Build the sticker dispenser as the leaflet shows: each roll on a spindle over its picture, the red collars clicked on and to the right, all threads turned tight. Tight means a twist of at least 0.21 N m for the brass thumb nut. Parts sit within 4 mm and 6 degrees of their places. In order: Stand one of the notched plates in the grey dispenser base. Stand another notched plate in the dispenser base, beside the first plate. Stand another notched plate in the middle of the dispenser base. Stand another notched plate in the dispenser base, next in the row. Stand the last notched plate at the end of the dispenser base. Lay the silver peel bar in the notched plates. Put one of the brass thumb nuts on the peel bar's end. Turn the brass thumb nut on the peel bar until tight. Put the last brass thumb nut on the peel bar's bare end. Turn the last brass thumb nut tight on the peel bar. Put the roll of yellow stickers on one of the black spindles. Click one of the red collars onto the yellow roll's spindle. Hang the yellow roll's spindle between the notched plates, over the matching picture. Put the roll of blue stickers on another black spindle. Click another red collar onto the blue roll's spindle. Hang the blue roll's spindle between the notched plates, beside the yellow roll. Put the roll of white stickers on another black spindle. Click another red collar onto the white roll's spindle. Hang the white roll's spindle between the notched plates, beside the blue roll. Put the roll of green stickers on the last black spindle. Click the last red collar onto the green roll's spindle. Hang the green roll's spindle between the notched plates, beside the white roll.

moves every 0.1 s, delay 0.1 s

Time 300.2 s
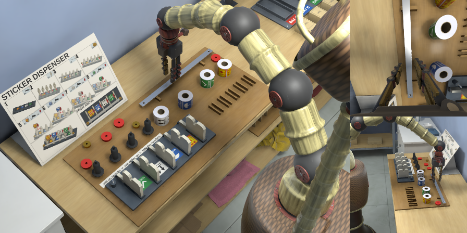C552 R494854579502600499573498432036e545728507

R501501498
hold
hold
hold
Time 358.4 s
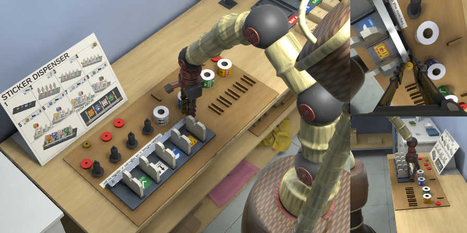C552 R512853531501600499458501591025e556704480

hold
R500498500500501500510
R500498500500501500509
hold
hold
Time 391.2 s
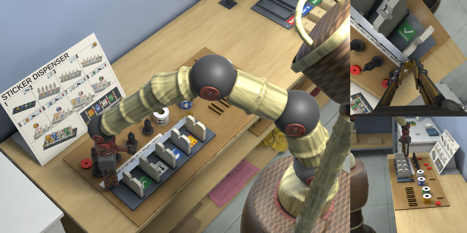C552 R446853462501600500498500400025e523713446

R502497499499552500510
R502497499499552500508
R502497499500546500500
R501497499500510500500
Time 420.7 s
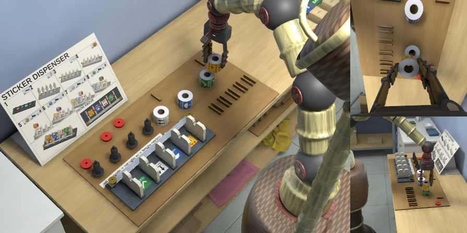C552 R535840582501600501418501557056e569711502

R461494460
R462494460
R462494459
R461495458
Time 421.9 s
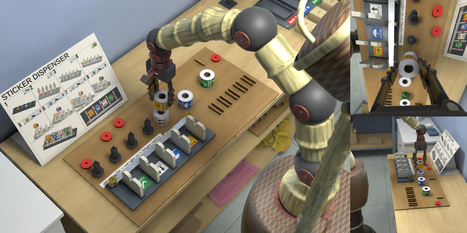C552 R485835531501600500418501557056e549703476

R469496467
R480501479
R492506490
R500505498
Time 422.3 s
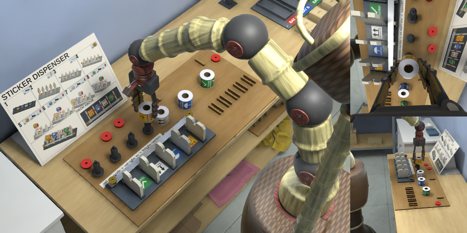C552 R474835520501600500418501557056e543703470

hold
hold
hold
hold
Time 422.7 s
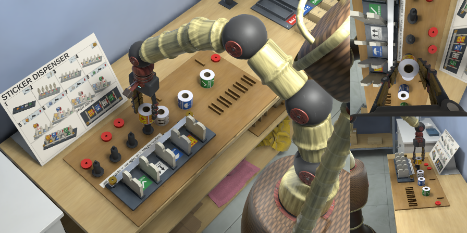C552 R474836520501600500418501557056e543704471

R501499500
R502499501
R502499502
hold
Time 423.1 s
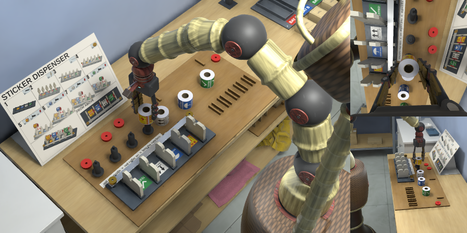C552 R474837520501600500418501557056e543704471

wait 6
R502498500
hold
R502497500
hold
hold
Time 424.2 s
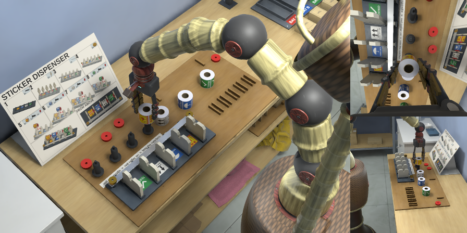C552 R474837520501600500418501557056e543704471

hold
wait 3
R502503500
R502509500
R502512500
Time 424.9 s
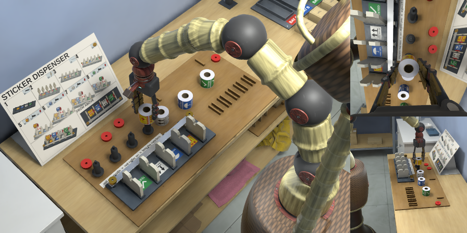C552 R474838520501600500418501557056e543704471

R501512500
R502514500
R502518500
R502520500
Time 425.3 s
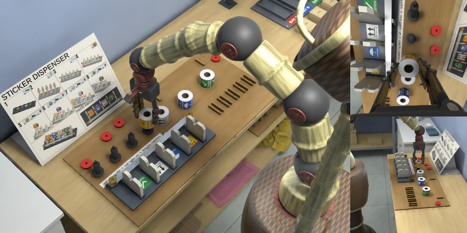C552 R474845520501600500418501557056e540707473

R501521500
R501517500
R501512500
R501505500
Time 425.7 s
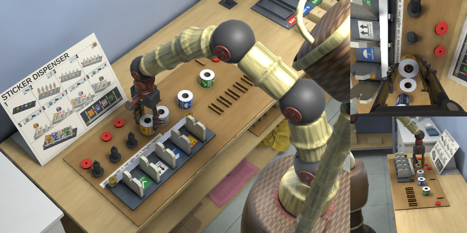C552 R474853520501600499418501557056e537712475

hold
hold
R502499500500500500514
hold
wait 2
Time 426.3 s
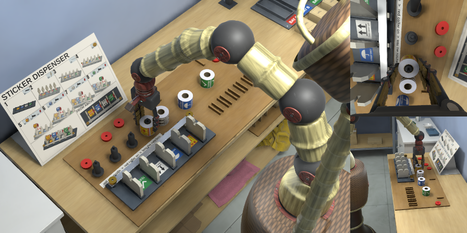C552 R474854520501600500418501557056e536712475

hold
hold
hold
hold
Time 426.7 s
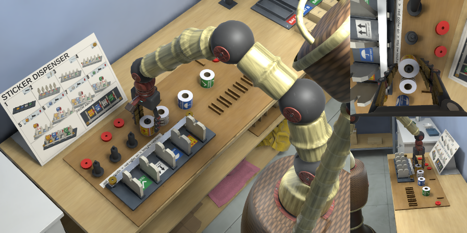C552 R474855520501600500418501557070e536712475

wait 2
R501492500
R501483500
R498468501
R492459504
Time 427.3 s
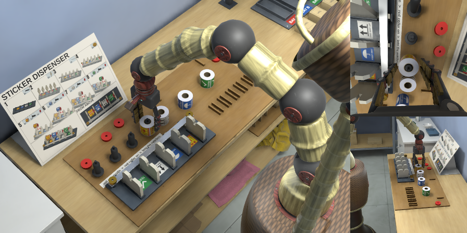C552 R474852520501600500418501557070e538711475

R476462509
R461475514499500500484
R451492517
R451504517
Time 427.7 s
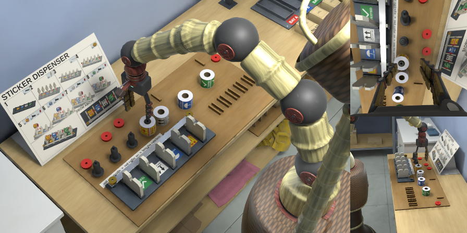C552 R464837523500600500418501557070e536709474

R462518513
R475528509
R490535504
R497534502
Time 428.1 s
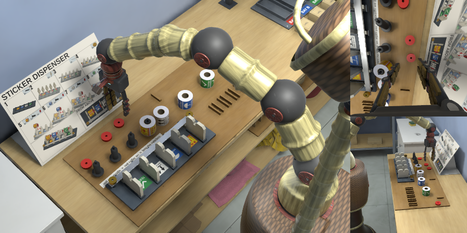C552 R447845529502600499418502557054e524723479

R501528501
R502519500501500501500
R502509500
hold
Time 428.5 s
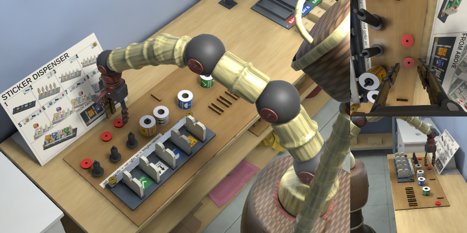C552 R446857529501600499418501557054e521729481

hold
hold
hold
hold
hold
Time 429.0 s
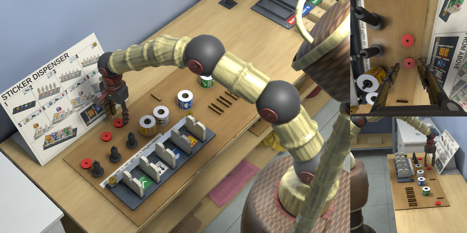C552 R446858529501600500418501557054e520730481

R501498500
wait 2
R501504501
R501510501500500500475
R501513501
R501511501
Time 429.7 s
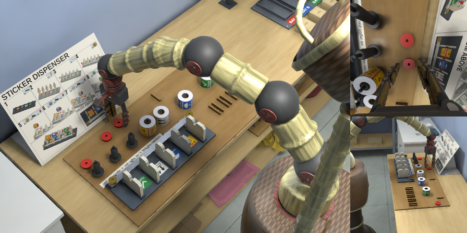C552 R446861530501600500418501557054e520731482

R502506500
hold
hold
hold
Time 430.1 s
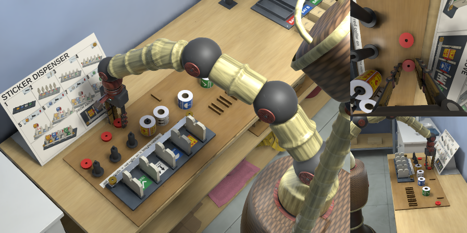C552 R446864530501600500418501557039e519733483

R501499500
hold
hold
hold
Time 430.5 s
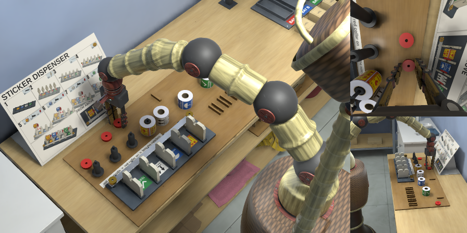C552 R446864530501600500418501557038e519734483

R502492500
R502483500
R504470499
R509461497
R520457494
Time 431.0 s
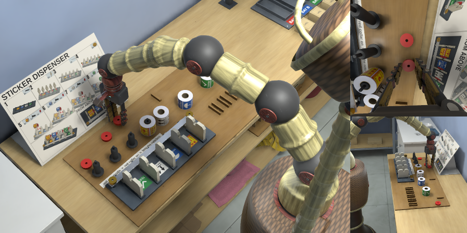C552 R446858530501600500418501557038e521730481

R533462489
R543471486
R548480484
R546486484
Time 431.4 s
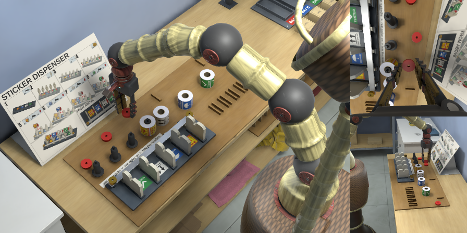C552 R458842525500600501418500557038e532714476

R540491486
R525500492
R510509497
R501508500
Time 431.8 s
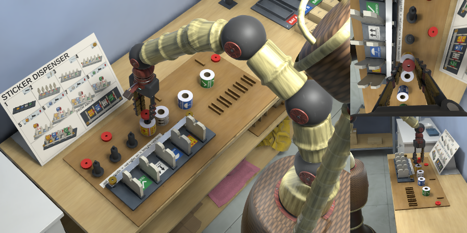C552 R474839520500600500418500557038e541706472

R500503501
hold
hold
hold
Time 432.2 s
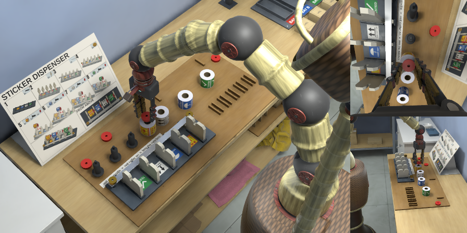C552 R474842520501600500418501557038e541706472

hold
R501499500
hold
hold
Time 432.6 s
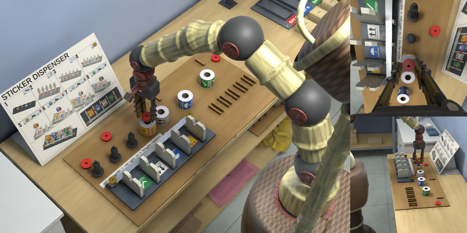C552 R474842520501600500418501557038e541706472

hold
R502500500
R502501500
R501502500
R501501500
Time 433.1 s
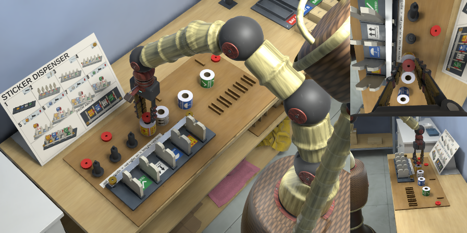C552 R474842520501600500418501557038e541706472

R501501500
R502502500
R502503500
R502504500
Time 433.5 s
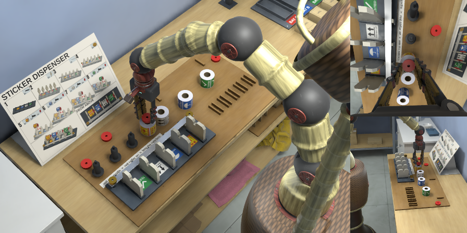C552 R474844520501600500418501557038e540707472

R501504500
R501504500
R501504500
R501504500
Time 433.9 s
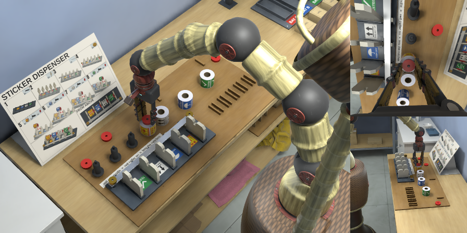C552 R474846520501600500418501557038e539708473

R501504500
R502506500
R502509500
R502511500
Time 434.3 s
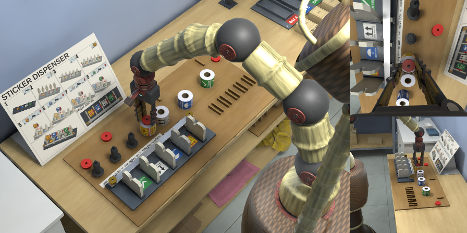C552 R474847520501600500418501557038e539709474

R502513500
R502515500
R501499500
hold
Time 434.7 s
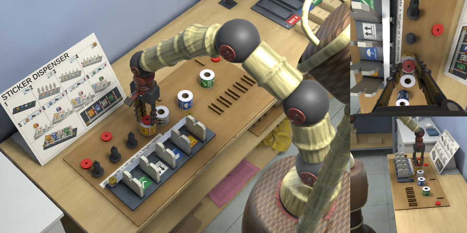C552 R474848520501600500418501558037e538710474

hold
R503497500501500501490
hold
hold
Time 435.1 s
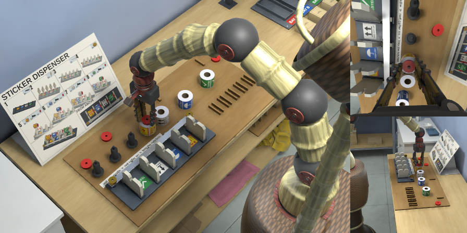C552 R474847520501600500418501557037e539709474

hold
R502497501500500500517
hold
hold
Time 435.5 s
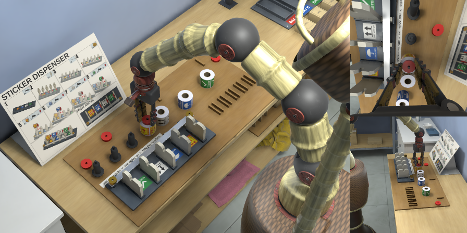C552 R474847520501600500418501557037e539709474

R502497500500500500500
hold
hold
hold
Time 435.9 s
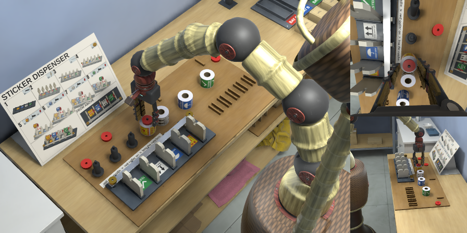C552 R474847520500600499418501557054e539709474

R501499500
hold
hold
R501493500
R502488500498500501500
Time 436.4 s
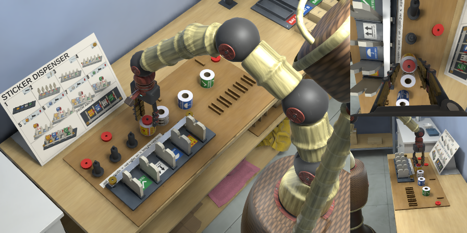C552 R474847520501600499418501557054e539709474

R502488501491500506500
R503494501483500512513
R503499503478500516500
R503501503475500517500
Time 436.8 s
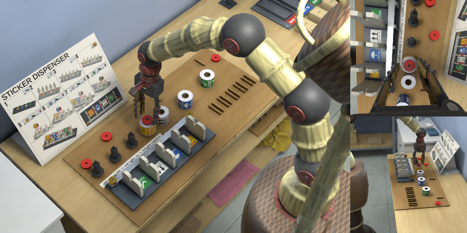C552 R474844520489598483418501557054e543708477

R502501502474500518500
R502501501473500519500
R502500501473501519500
R502500501474501519500
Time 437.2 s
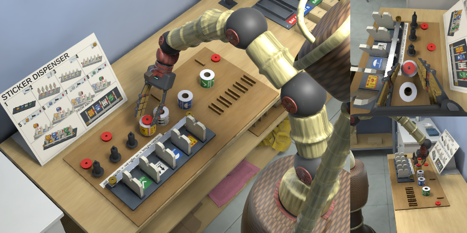C552 R474844521466580450418501557054e547716492

R502500501476501518500
R502500501478500516500
R502500500483500512500
R502500499489500508500
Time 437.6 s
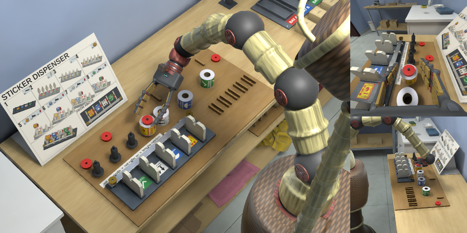C552 R475844522451550428418501557067e549732508

hold
hold
hold
hold
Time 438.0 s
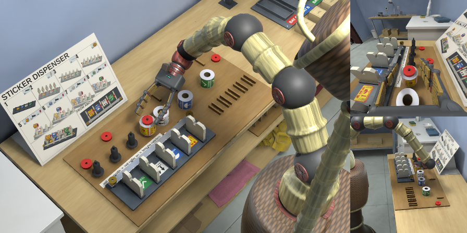C552 R475844521448542426418500557067e549738511

hold
hold
R500499498
R499499497
hold
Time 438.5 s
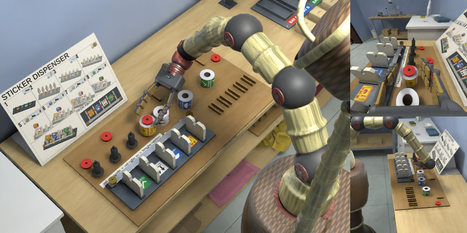C552 R475845521448542426418501557067e549738512

hold
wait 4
R500504499
R500512499
R500521499
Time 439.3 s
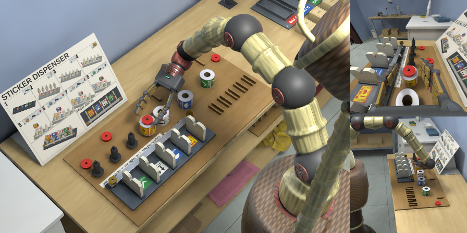C552 R475846521448542426418500557067e548739512

R499526499499501500480
R500523499
R501516499
R501507499
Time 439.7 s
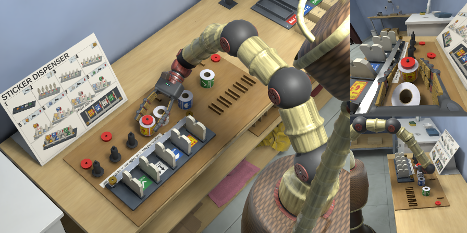C552 R474856521448541425418501558067e547747515

R501501498501500500500
hold
hold
hold
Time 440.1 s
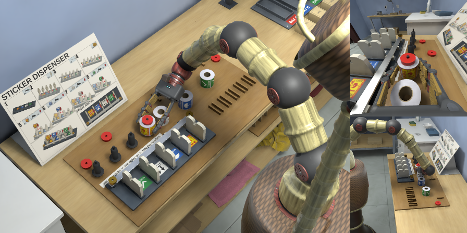C552 R475858521448542426418501558056e546748515

hold
hold
hold
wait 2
R500491499
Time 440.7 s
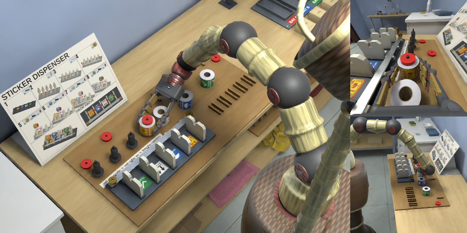C552 R474858521448542426418501558056e546748515

R501483499
R502470499502500499500
R505461497504500497500
R513458493511501491500
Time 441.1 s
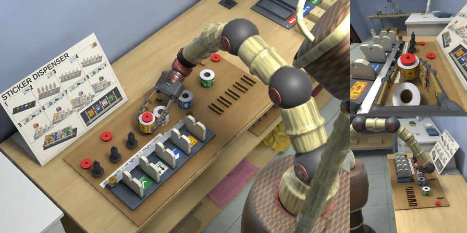C552 R475852521448543426419501558056e548742513

R522464489519501484500
R527474488524502481500
R527484488525501479500
R527491488525501478500
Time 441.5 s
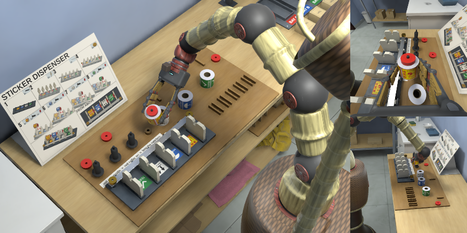C552 R483838518456568441421502561056e555716496

R527493489525502478500
R528494489526502479500
R529493489526502479500
R528492489526502479500
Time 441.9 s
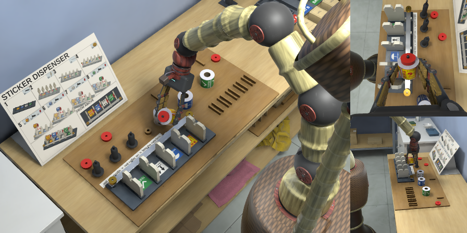C552 R494836513481594472423503564056e559698475

R527492489525502479500
R526493490523502480500
R523495492521501482500
R514501496514501489500
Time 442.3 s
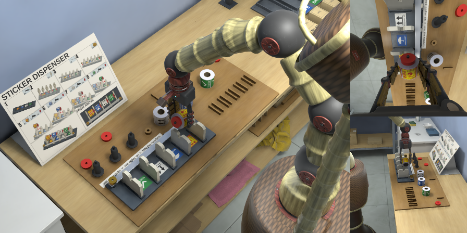C552 R506833509509599508426501568056e561691459

R507507499506500495500
R503507500501500498500
hold
hold
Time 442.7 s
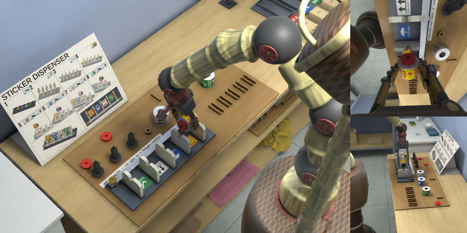C552 R510835508520596520427501568056e558692456

hold
hold
hold
R501499502
